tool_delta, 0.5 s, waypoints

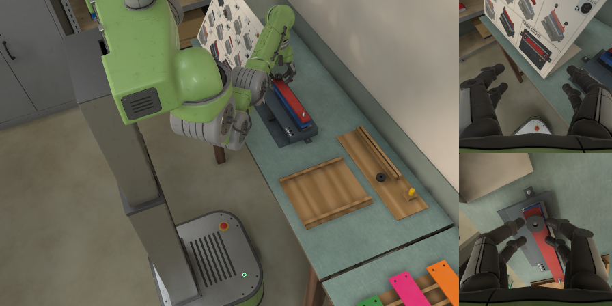R 97 1042 1160, 0 100 0, 100 0 2, 33, tips 19 -25 147, 18 24 147, -18 25 146, -18 -25 147. L -127 1043 1160, 25 62 75, 95 0 -32, 101, tips 18 59 146, 18 -58 147, -18 -58 146, -18 59 147. Base. Camera 1999, -6 78 62, 100 8 0

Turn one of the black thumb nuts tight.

R498500500500500500499t500502500i500499500m500498500r500502500 L500500500500500500501t500500500i500500500r500500500
